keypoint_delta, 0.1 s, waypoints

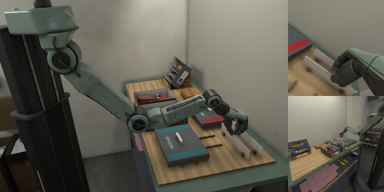R 410 671 970, 10 99 3, 98 -10 19, 12, tips 20 40 148, 31 72 150, 8 72 150, -13 48 80. Base. Camera 767, -3 41 91, 100 7 0

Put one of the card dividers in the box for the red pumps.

R501511501496501496505500499t500499500i500502500m500502500r500500500 B500500501
